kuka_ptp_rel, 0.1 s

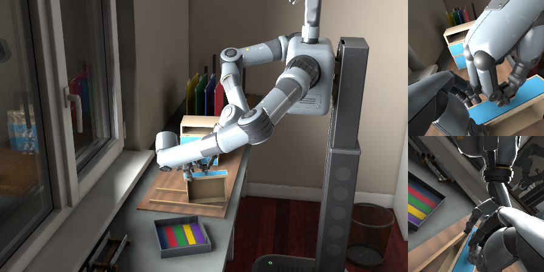R joints 86 2 -102 95 38 -72 110, 402 245 165, 1 0 -100, 95 32 1, 2, tips 15 37 122, 24 57 124, 6 55 123, -13 41 59. L joints 32 67 -56 76 -57 68 106, 459 253 131, -35 -10 -93, -26 97 0, 35, tips 17 -20 124, 26 -72 124, 6 -71 124, -14 -43 57. Torso joints 722. Base. Camera 99 1905 967, 17 -91 -37, -98 -18 1

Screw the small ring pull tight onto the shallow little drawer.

R: PTP_REL {A1 -0.27, A2 -0.67, A3 0.34, A4 -0.55, A5 0.44, A6 -1.53, A7 1.22}
R: GRIP(0.0)
L: GRIP(20.4)
